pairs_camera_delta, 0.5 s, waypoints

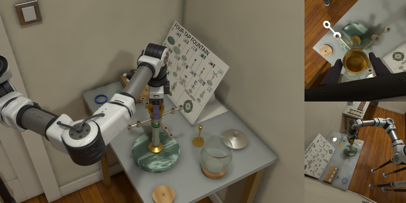R 13 24 1176, 1 74 68, -1 -68 74, 67. Base. Camera 1063, 0 -74 -67

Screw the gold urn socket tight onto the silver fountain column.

position x=+0 y=+0 z=+0 rotation rx=-0.4 ry=-27.9 rz=-25.0 grip=-4
